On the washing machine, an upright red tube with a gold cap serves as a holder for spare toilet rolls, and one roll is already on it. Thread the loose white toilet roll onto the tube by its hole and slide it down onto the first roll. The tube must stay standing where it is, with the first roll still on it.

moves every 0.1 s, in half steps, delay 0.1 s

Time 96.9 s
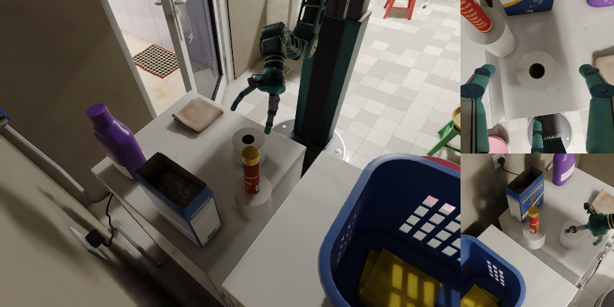C552 R508654408467589469473523594148t500417652i572542652m428541653e554642488

R489548487t500505500i495497500m504498500
R489560489t500501500i499500500m501500500
R493568493t500503502i495497502m505497502
R495568494t500500501i499499500m501499500
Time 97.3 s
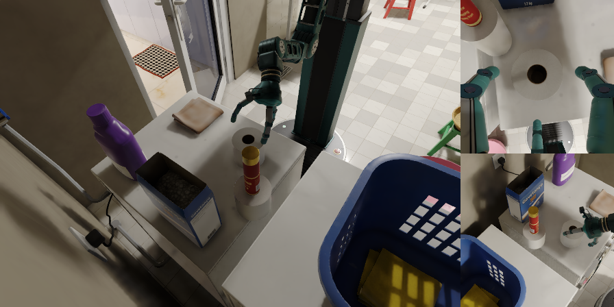C552 R505667405467589469473522594139t500422653i567539653m432539653e556642490

R500558498i498499500m501499500
R500548500t500503500i495497501m504498501
R500536500t500500499i500500499m499500500
R500526500t500503500i495497501m504498501
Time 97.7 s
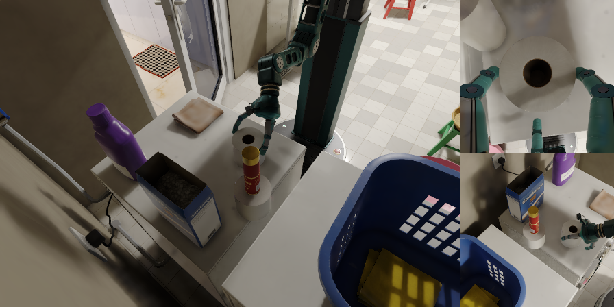C552 R505678405467589469473523594132t500425653i563537653m435537654e557643492

R500514500t500499499i503502499m498501498
hold
Ri504502499
hold
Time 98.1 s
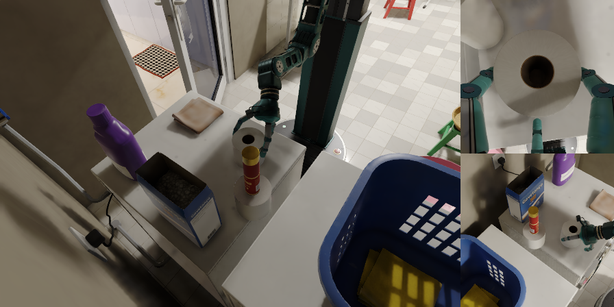C552 R505679405467589469473523594136t500424652i566538653m434538652e557643492

Rt500504500i498499500m503498500
Rt500510500i492496500m508495500
Rt500513500i490494500m511494500
Rt500505500i490494500m511494500
Rt500498501i496498501m502499501
